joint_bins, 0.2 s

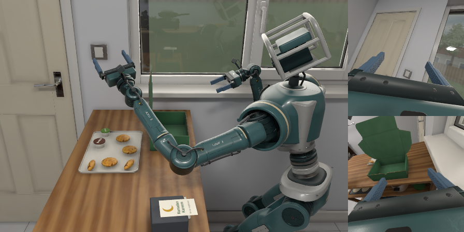R joints 31 18 5 134 -121 95 -4, 451 -148 202, 66 65 -38, 70 -71 0, 110. L joints 62 59 -33 86 -5 3 -92, 636 387 429, 82 -26 51, -39 -91 16, 110. Torso joints 327. Base. Camera -314 1252 765, 54 -73 -42, -80 -60 1

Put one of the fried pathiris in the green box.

128 128 128 128 128 128 128 255 139 122 99 106 77 172 163 255 128 128 128 128
